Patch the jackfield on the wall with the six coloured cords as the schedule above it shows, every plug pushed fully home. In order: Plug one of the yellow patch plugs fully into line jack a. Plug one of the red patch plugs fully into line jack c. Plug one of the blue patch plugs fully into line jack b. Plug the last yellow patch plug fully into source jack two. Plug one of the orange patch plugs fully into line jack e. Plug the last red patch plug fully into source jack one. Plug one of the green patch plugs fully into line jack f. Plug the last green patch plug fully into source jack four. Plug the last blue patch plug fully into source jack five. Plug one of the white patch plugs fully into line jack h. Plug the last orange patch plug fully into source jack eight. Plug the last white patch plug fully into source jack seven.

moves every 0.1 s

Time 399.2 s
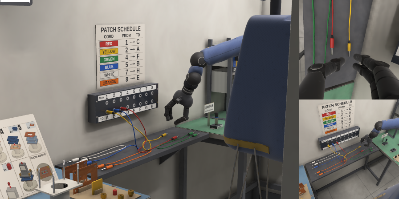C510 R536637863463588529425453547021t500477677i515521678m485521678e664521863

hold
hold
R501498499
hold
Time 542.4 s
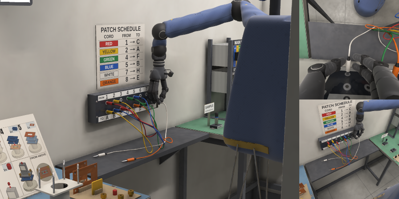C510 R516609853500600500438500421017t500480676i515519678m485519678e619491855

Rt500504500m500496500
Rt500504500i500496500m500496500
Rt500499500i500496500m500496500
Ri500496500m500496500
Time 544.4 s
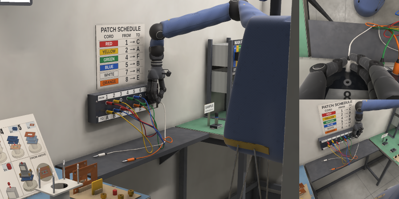C510 R513609855501600499438500421004t500484675i515509677m485513677e616490854

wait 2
R496499502t500525487i500481490m500480491
R497499501t500513494i500493496m500491496
R498499500t500499500i500507500m500504500
Rt500494501i500512501m500508501
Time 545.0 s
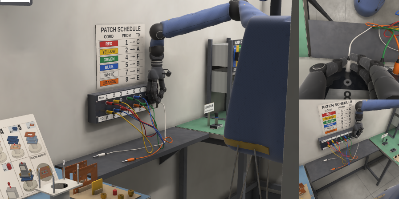C510 R513609855501600499438500421006t500483675i515511677m485514677e616491854

R499499498t500493502i500512501m500508501
R502497495t500493502m500507501
R507490492t500497500i500503500m500503500
R511484488501499501500t500500499
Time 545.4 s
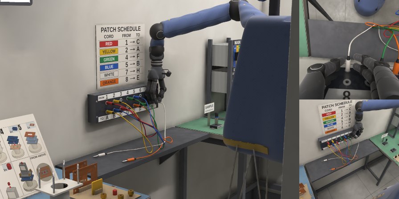C510 R514608854500600500438500421023t500476677i515522678m485522678e617490854

R516476477503497503500t500501500i500499500m500499500
R520472464505495505500e529485500
R517477452507493507500e527487500
R511486445509491509500e519492500
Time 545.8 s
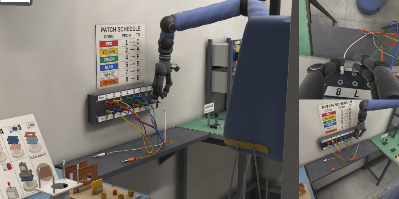C510 R521598841492599507444502417022t500477677i515521678m485521678e629484854

R507493443509490509500e510494499
R506494442509489509500e503493497
R505495441509488509500e495493496
R504496442509488508500e487492495
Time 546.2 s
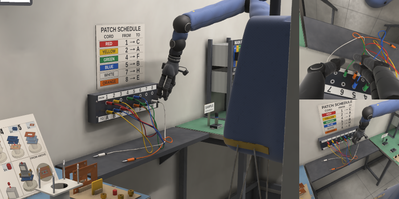C510 R523596817477595519457508410022t500477677i515521678m485521678e629480852

R501499442508487507500e477492493
R498503442507486506500e468492490
R494506444506485504500
R491510444505484502500
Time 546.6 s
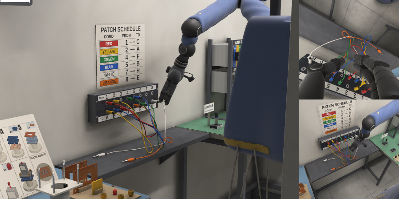C510 R522597793464590524475516404022t500477677i515521678m485521678e613474847

R487514447504483500500e451502485
R484518449503483498500e450506484
R480520452503483497500e450512484
R477523455503483497500e452519486
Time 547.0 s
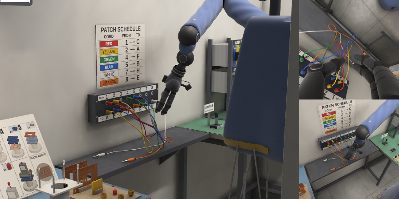C510 R515604772460590520499522402022t500477677i515521678m485521678e589475838

R474527458502483497500e454522486
R473529462501484495500e458525486
R471529464502484493500e458526484
R469531464502484492500e457527480
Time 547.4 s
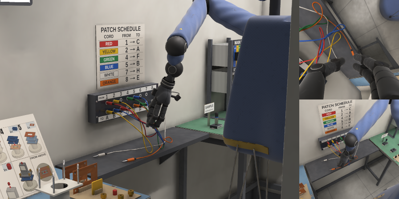C510 R503617755464592514525524406022t500477677i515521678m485521678e568484829

R466532468502486491500e457526476
R465530475502487490500e462524477
R465526489503487489500e471521482
R467521503503487490500e480516486
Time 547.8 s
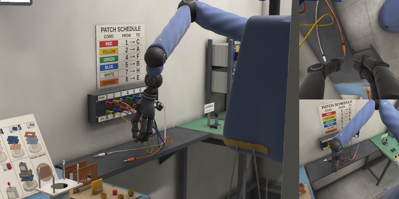C510 R488630745476596511547522414022t500477677i515521678m485521678e551493818

R476513509503490492500
R486506508503493494500
R494501504
hold
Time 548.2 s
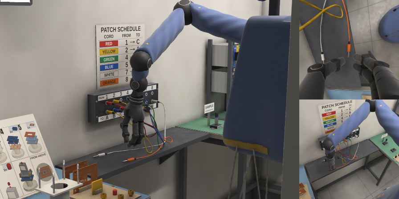C510 R481635749484598512558519421022t500477677i515521678m485521678e546495814

hold
hold
hold
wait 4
R500500499
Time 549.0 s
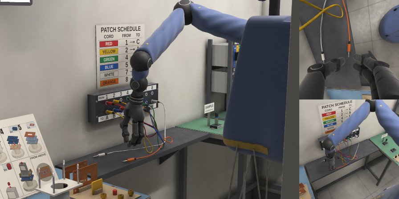C510 R481635749484598513558520421022t500477677i515521678m485521678e546495814

hold
hold
hold
R501511504498499497500
R501523509496499494500
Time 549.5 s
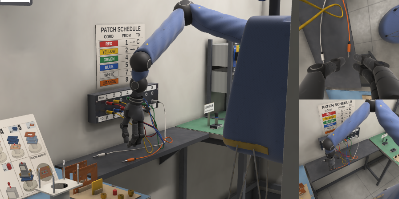C510 R481637750485598511559518421022t500477677i515521678m485521678e546497815

R501531513495499493500
R501531512494499493500
R501527508495499493500e501524509
R501523505495499494500e498519503
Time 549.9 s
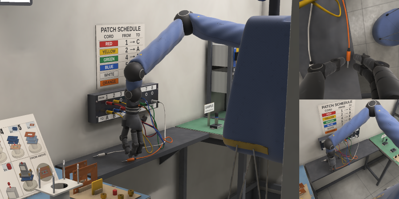C510 R481650755496600503561505421022t500477677i515521678m485521678e547508819

R500516502497500496500e499514503
R500511501499500498500
R501507500
R501505500
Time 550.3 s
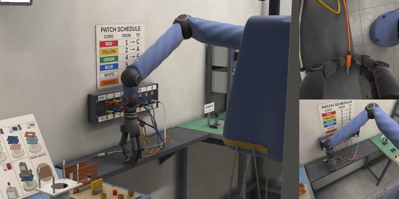C510 R482656756500600500561500421021t500477677i515521678m485521678e546512820

R501503499
hold
hold
Rt500505500i500496500m500495500
hold
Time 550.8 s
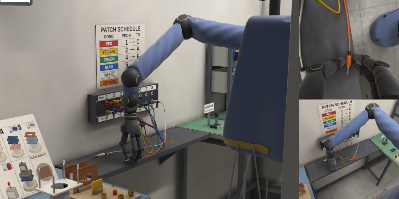C510 R482656756500600500561501421021t500478677i515520678m485521678e546512820

Ri500496500
Rt500506500i500495500m500495500
Rm500495500
Rt500506500i500495500m500495500
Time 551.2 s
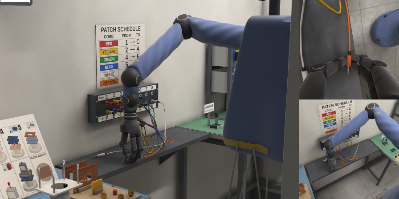C510 R481656756499600501561501421012t500480677i515515678m485515678e546512820

Rt500507499i500495500m500495500
Rt500508499i500500501m500494500
Rt500509496i500496498m500495498
Rt500520490i500487493m500487493
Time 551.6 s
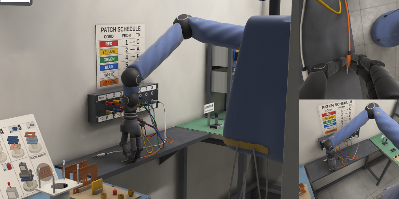C510 R481656756499600501561502421008t500482678i515513679m485512679e546512820

Rt500530483i500477488m500479488
Rt500532483i500476488m500476488
Rt500530484
hold
hold
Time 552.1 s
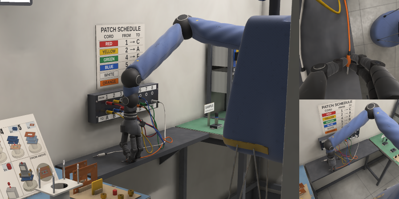C510 R481656756500600501561501421005t500484676i515512677m485511678e546512820

R504495496
R509485492
R515468488500503502500
R522456485501506505500e518473511
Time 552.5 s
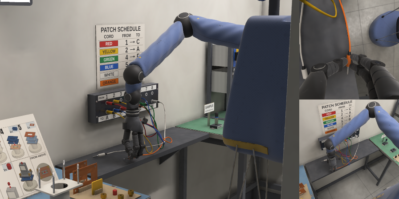C510 R485650753499600500560501420005t500485676i515512677m485511678e549509821

R532457490501509507500e525471515
R542465496502511508500
R549478507502512508500
R553488515501513508500
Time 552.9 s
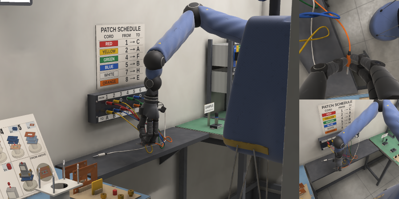C510 R501635752487599504547510412005t500485676i515512677m485511678e561498829

R553494521501513508500e542497531
R552495524501513507500e543497529
R550494527501513506500e545498527
R546495530501514505500e549501529
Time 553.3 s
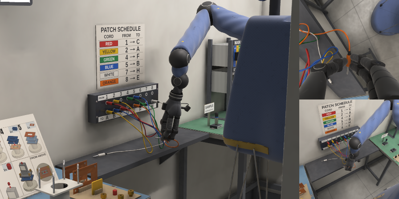C510 R523633763476597509527515405005t500485676i515512677m485511678e579496841

R543495535500514504500e556501528
R540496538499515503500e562502528
R537494542499515501500e569502527
R532491544499515500500e572502524
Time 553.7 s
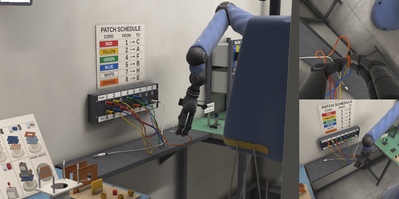C510 R541631780473596513505515401005t500485676i515512677m485511678e605497853

R525486547499515500500e576501520
R518482548499515501500e574499514
R508478548498515500500e566497508
R500473548497515499500t500529485i500476488m500475487e554493502
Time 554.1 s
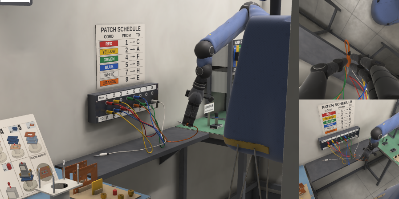C510 R549624801475596515483511402005t500485676i515512677m485511678e635496859

R490469546497514497500e537490499
R484467543496514496500e521488497
R478466541496514495500e508486496
R475465540495513495500e498485495
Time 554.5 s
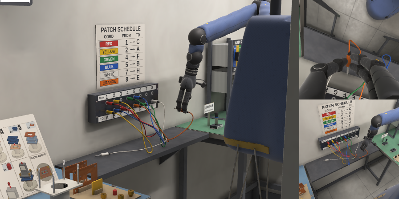C510 R544611821483598513463506407005t500485676i515512677m485511678e646490858

R475465539495513494500e491486495
R474466539495512494500e484485494
R470472539494512493500e474488494
R466479538494511493500e465492495
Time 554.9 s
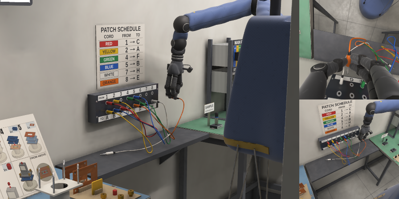C510 R533598838494600505447501415005t500485676i515512677m485511678e639483855

R464491533496509495500e460497495
R468501527498507496500
R477504518
R486502510500501500500
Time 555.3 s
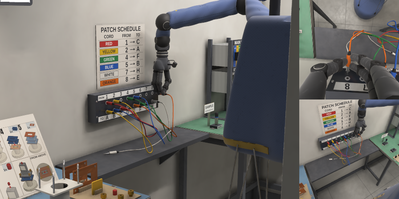C510 R519597851501600500439500421005t500485676i515512677m485511678e624483853

R495500503
hold
hold
hold
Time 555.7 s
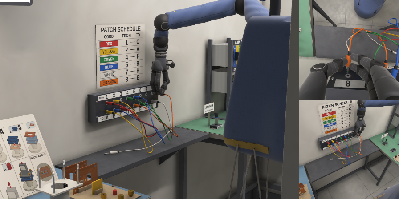C510 R518597852500600500439500421005t500485676i515512677m485511678e623483853

hold
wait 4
R500498498
Rt500528486i500475487
hold
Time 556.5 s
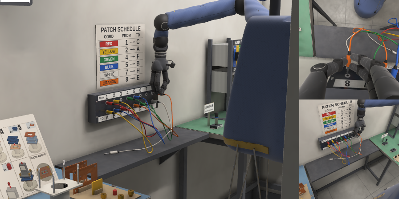C510 R518597852500600500439500421005t500485676i515512677m485511678e623483853

hold
R500498498500499500500
R499498499500498500500
R497498500
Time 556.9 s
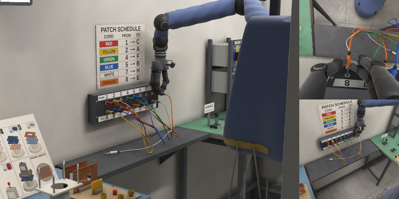C510 R517597852500600500440500420005t500484676i515512677m485511678e622483853

R496499501501499500500
R496499501
R497498501
R497498502
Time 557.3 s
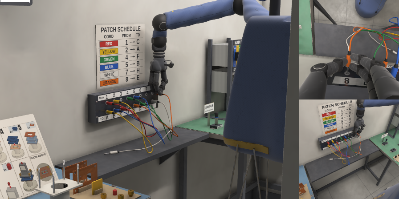C510 R516597853500600500441500420005t500484676i515512677m485511678e621483853

R496498502
R495498502
R495498502
R496498502
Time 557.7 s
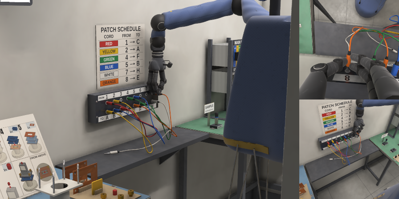C510 R514597854500600500441500420005t500484676i515512677m485511677e619484852

R496498502
R495498502
R495498502
R496498501
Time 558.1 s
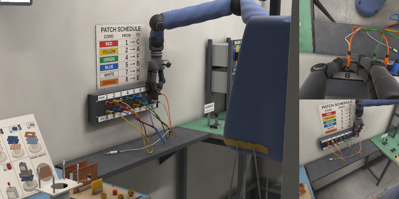C510 R512597856500600500440500420005t500484676i515512677m485511678e617484852

R497498501
hold
hold
R499498499t500521491i500481491m500481491
R500498498t500507497i500493497m500493497e499498499
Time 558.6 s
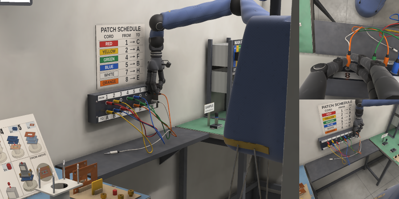C510 R512597856500600500440500420005t500484676i515512677m485511678e617484852

R501498498t500499500i500501500m500501500
R502498497t500498500i500502500m500502500
R503499497t500498500i500503500m500503500
R503499496t500497500i500504500m500504500
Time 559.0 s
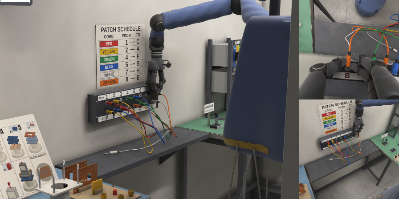C510 R513597855500600500441500420010t500481677i515514677m485513678e618483852

R504499495500501500500t500495499i500506500m500507500
R505500494t500497500
R506501494500502500500t500499500
R505501495
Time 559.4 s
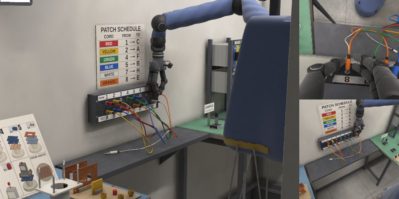C510 R515598854500600500439500421020t500477676i515520677m485520678e620483852

R503500496
hold
hold
hold
R501498499t500505500i500496500m500496500
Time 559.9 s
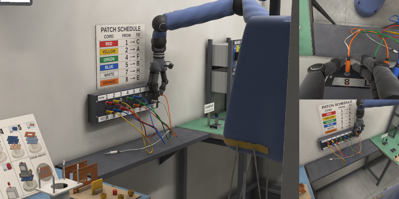C510 R515598853500600500439500421020t500478676i515520678m485520678e620484853

hold
Rm500496500
Rt500499500i500496500m500496500
Rt500499500m500496500
Ri500496500m500495500
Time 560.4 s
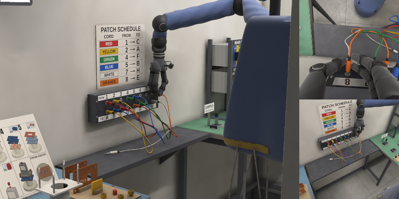C510 R516598853500600500439500421012t500481677i515514678m485515678e620484853

Ri500496501m500501500
Ri500496501
Ri500495500
Rt500501500i500499500m500499500
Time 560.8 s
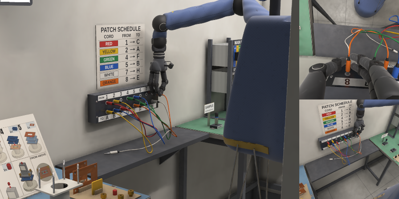C510 R516598853500600500439500421010t500480677i515511679m485516678e620484853

Rt500513495i500491495m500489496
Rt500524489i500482491m500480492
Rt500532483i500476487m500475488
Rt500530484
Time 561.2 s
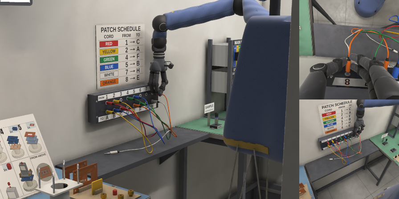C510 R516598853500600500439500421005t500484676i515510678m485513677e620484853

R499498499
R496498501
R493498503
R491498505
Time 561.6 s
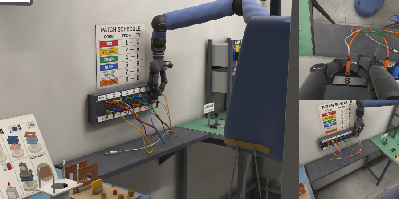C510 R515598854500600500439500421005t500484676i515510678m485513677e619484852

R491499505
R492499505
R494498503
hold
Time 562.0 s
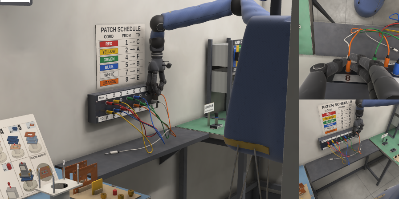C510 R513598855501600500439500421005t500484676i515510678m485513677e617484852

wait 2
R496498501t500526486i500479489m500479490
Rt500514493i500492495m500490495
R497498500t500499499i500506499m500503499
R498498499t500494501i500511501m500508501
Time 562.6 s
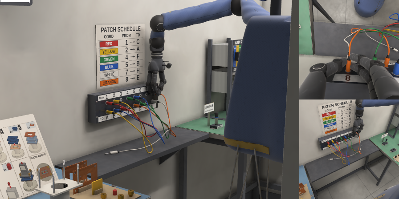C510 R513598855500600500439500421007t500483675i515511677m485514677e617484852

R499498498t500493501i500512501m500508501
R503498495t500494502i500508501
R508492492t500497501i500503500m500502500
R512486487t500500501
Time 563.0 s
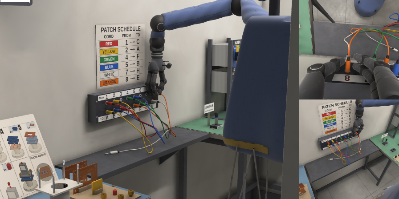C510 R514597854500600500439500421023t500476677i515522678m485522678e619484852

R518480474502502502500t500501500i500499500e521490500
R521478461505503504500
R517484449507504506500
R509494444507505507500
